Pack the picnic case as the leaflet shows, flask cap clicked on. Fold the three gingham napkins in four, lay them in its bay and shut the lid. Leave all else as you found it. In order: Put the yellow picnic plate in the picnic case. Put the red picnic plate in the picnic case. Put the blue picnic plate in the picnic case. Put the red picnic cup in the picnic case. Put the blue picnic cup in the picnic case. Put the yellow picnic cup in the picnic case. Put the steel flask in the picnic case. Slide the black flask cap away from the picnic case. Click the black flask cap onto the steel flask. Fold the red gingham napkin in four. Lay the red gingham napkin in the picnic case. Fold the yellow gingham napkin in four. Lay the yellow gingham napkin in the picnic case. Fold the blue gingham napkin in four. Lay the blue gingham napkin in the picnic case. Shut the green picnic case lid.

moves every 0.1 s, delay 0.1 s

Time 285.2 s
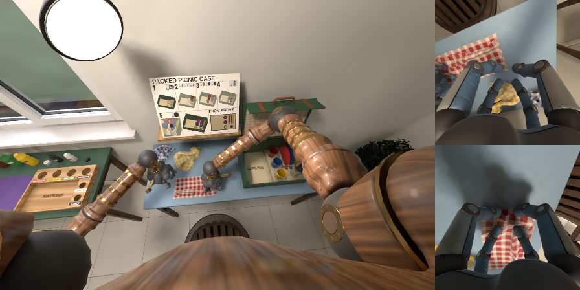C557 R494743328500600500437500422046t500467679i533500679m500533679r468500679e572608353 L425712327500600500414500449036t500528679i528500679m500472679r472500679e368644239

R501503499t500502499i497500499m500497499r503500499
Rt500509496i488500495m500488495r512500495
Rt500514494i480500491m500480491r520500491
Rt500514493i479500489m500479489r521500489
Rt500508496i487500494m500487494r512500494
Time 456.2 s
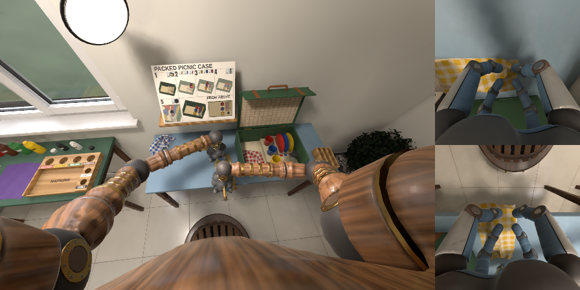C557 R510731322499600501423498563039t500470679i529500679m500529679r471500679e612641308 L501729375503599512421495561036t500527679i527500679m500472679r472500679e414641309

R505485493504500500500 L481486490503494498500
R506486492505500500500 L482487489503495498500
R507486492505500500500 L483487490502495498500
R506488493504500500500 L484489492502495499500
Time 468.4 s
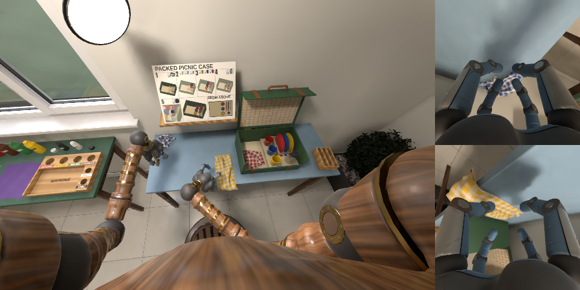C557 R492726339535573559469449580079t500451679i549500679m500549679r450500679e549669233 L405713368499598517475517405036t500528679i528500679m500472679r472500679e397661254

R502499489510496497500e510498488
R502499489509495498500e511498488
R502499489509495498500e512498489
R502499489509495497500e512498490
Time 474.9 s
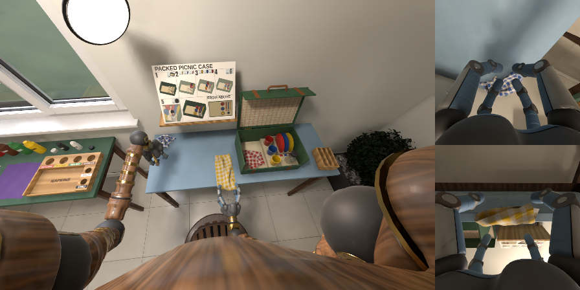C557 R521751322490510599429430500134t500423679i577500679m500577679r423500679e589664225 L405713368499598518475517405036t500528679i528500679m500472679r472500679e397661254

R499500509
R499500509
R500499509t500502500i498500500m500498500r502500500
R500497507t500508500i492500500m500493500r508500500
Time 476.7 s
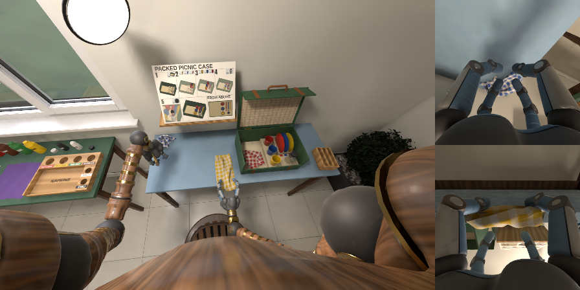C557 R520746330490510599429430500104t500438679i562500679m500562679r438500679e590664226 L405713368499598517475517405036t500528679i528500679m500472679r472500679e397661254

R501501494t500532489i456500483m500456483r544500483
R501500495t500526491i464501486m500466487r534500487
R500497496t500518494i476503490m500483494r516500494
R500495497t500503500i490504497m500504504r496500504
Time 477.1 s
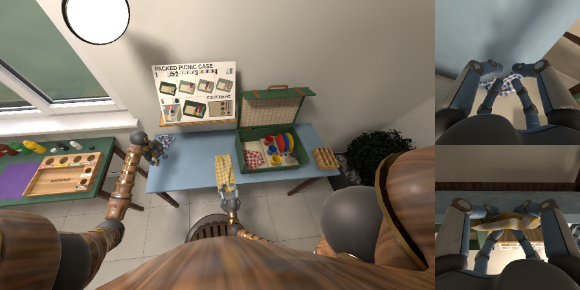C557 R521748327490511599428430501037t500465672i533495672m500521666r479500665e590664225 L405713368499598517475517405036t500528679i528500679m500472679r472500679e397661253

R500495496t500494504i504504503m500520511r480500511
R501496495t500487506i515504506m500529513r471500513
R501498495t500490505i514504505m500521509r478500509
R502501495t500492503i511505503r488500504
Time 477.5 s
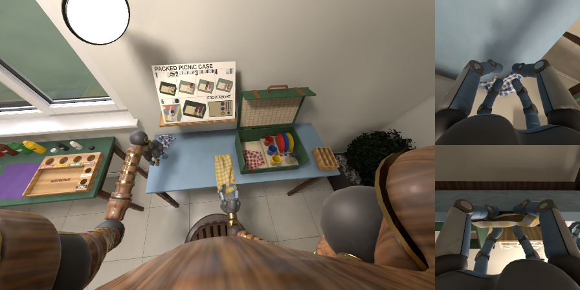C557 R521747326490511599429430500056t500459676i538495676m500535675r466500675e591664225 L405713368499598518475517405036t500528679i528500679m500472679r472500679e397661253

R502502496t500500501i500503501m500501501r499500501
R501501496t500504499i494502499m500495499r505500499
R501500496t500514496i480500494m500482494r518500494
R501500496t500524490i466500485m500467485r533500485
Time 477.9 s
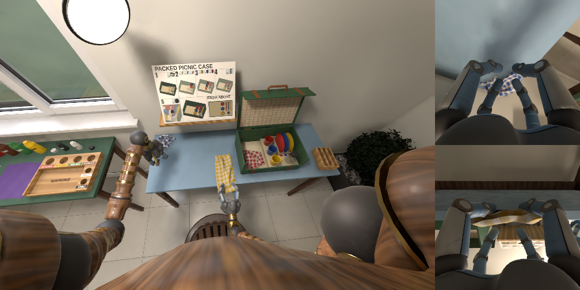C557 R521748325490510599429430500070t500454679i545500679m500544678r456500678e591663225 L405713368499598517475517405036t500528679i528500679m500472679r472500679e397661254

R501500496t500529486i460500478m500461478r540500478
R501500497t500522489i471500483m500471484r529500484
R501499498t500511497i487500495m500488496r512500496
R501498498t500503502i494503500m502494500r504501502
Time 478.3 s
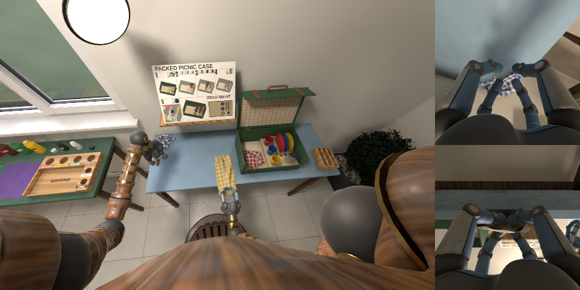C557 R521748324490510599429430500009t500483667i512497664m498511664r491499663e591663224 L405713368499598518475517405036t500528679i528500679m500472679r472500679e397661254

R501498498m502494500r504501501
R500498498t500503500i494502499m502495499r503501501
R500498498t500502501i495502500m501496500r502501501
R501498498i496502499r501501501
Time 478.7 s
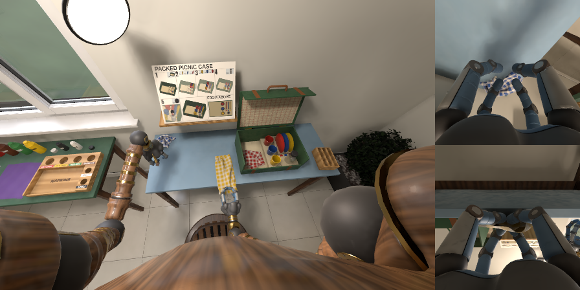C557 R521747323490510599429430500010t500483671i513498669m499512669r490499667e592663224 L405713368499598517475517405036t500528679i528500679m500472679r472500679e397661254

R501498498t500505499i492502497m501492497r505501498
R501498498t500506497i490502495m501490495r508501496
Rt500509495i487502492m501487492r511501494
R500498499t500512493i482502488m502481488r516500490
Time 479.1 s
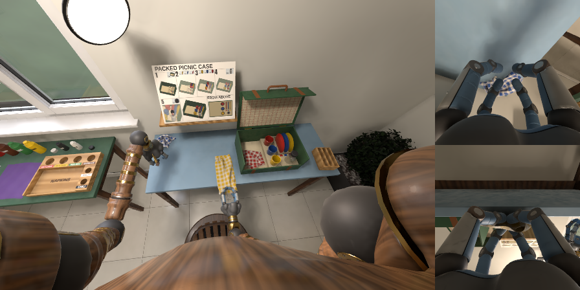C557 R521746323490511599429430500009t500484673i512498671m498512671r490500669e592663223 L405713368499598518475517405036t500528679i528500679m500472679r472500679e397661254

R500498499t500515491i478502485m502478485r520500487
R501499498t500517489i476502482m502476482r522500484
R501499498t500518489i475503482m502475482r523500483
Rt500518488i475503481m502474481r524500482
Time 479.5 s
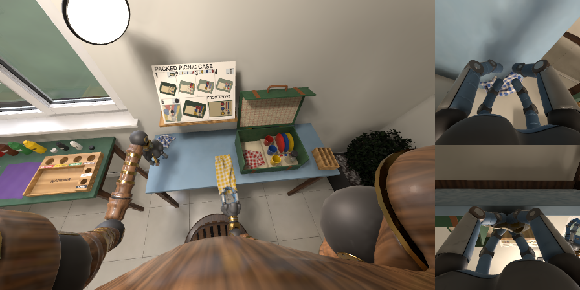C557 R521746322490511599429430500007t500485673i511497671m498511671r490500670e593662223 L405713368499598518475517405036t500528679i528500679m500472679r472500679e397661254

R500499499
Rt500518488i474503481
R501499498
Rr525500482
Rt500519487m503473480
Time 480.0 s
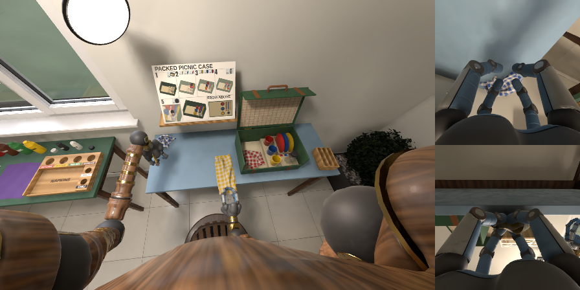C557 R521746322490510599429430500006t500485673i510497671m497511671r490500670e593662223 L405713368499598517475517405036t500528679i528500679m500472679r472500679e397661254

R500499499i474502480
hold
R501499498r526500481
hold
R501499499
Rm502473479
hold
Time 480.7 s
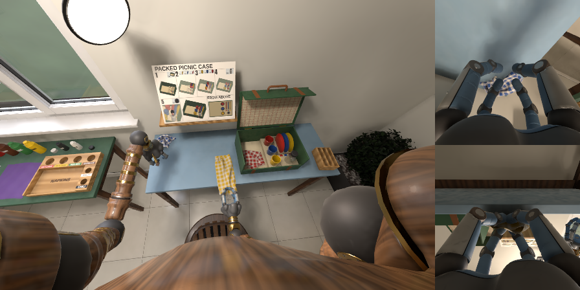C557 R521745321490510599429430500006t500485674i510497672m497511671r490500671e593662222 L405713368499598518475517405036t500528679i528500679m500472679r472500679e397661254

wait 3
R500497499
R500495500499500500500e501498494
R501492500
R501489500499500500500
R500486500
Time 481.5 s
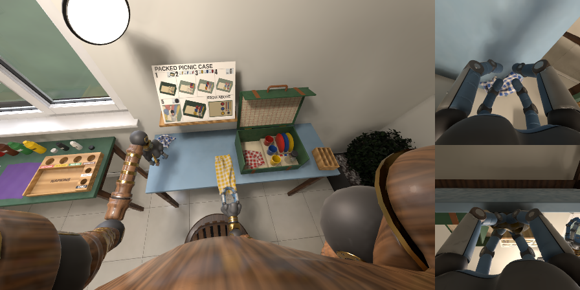C557 R521744321490511599429430501006t500485674i510497672m497511671r490500671e594661220 L405713368499598517475517405036t500528679i528500679m500472679r472500679e397661254

R501484501499500500500
R501482501
R500479503499500500500
R500478504498500500500
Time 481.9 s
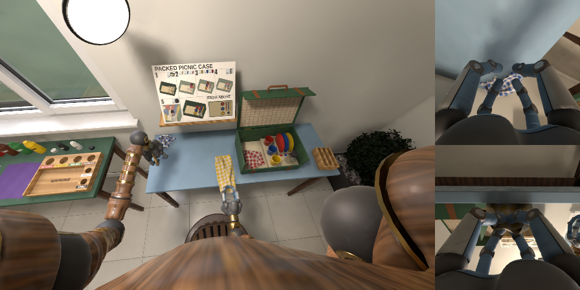C557 R521736322490513599428430502006t500485674i510497672m497511671r490500671e598659217 L405713368499598518475517405036t500528679i528500679m500472679r472500679e397661254

R500478504
R500479505499500500500
R499480507
R499480508
